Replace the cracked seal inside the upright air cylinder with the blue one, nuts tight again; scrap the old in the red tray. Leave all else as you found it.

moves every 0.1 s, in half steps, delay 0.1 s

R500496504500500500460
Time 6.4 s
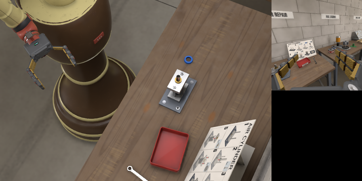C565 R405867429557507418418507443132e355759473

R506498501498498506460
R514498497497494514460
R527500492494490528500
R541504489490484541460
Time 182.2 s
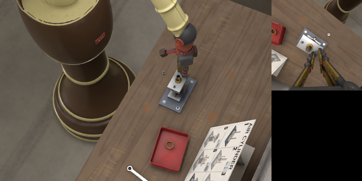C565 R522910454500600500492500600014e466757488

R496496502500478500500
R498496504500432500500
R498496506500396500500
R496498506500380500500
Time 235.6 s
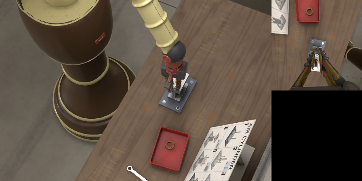C565 R512911438500600500407500538014e462757478

R492496503500594500505
R494496503500560500500
R496496502500516500500
R498498500500478500500
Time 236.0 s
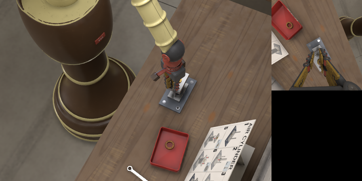C565 R511910438500600500443500582019e461757478

R500498496500432500500
R502498496500396500500
R504496496500380500500
R502496498500376500500
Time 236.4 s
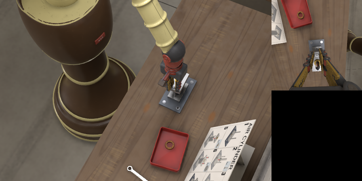C565 R512911438500600500409500541019e461757478

R502496500500376500500
R504496502500380500491
R504496502500406500500
R502498500500438500500
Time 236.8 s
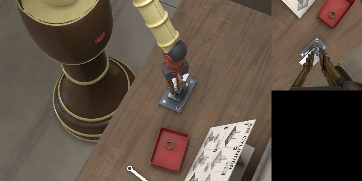C565 R513910438500600500410500457019e462758478

R498498500500470500500
hold
hold
hold
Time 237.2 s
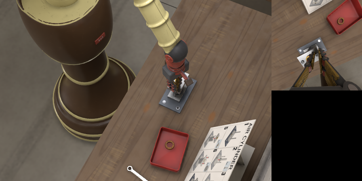C565 R513911438500600500420500440013e462758478

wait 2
R496496500500514500500
R496496500500534500500
R494496499500570500500
R492496499500602498500
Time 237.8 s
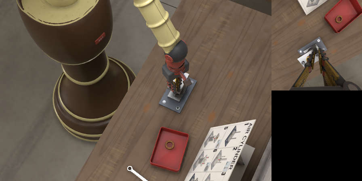C565 R513911438500600500413500450013e462758478

R490496499500620498500
R490496501500624500500
R490496503500624500500
R492496503500618500506
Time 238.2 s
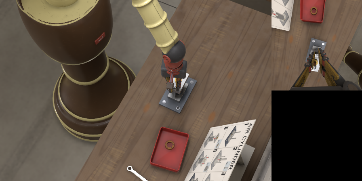C565 R512911438501600500404501527013e461757478

R492496503500594500500
R494496503502560500500
R496496502502518500500
R498496498500478500500
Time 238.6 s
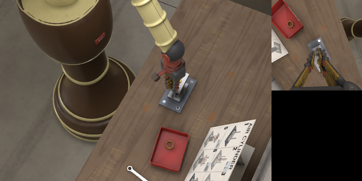C565 R511911438500600500442501581016e461757478

R500496496500432500500
R502498496500396500500
R502498498500378500500
R502498500500376500500
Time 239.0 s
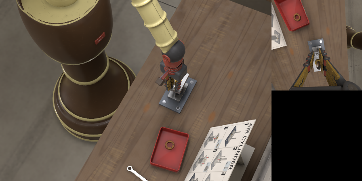C565 R511911438500600500414500551019e461757478

R504496500500376500500
R504496500500382500492
R502496500500406500500
R500496502500440500500
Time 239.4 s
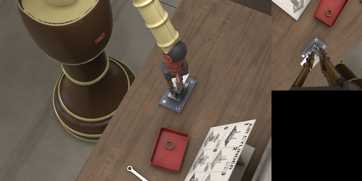C565 R513911438500600500406500466019e462758478

R498496500500484500500
R496496500500522500500
R494496498500568498500
R492496497500604498500
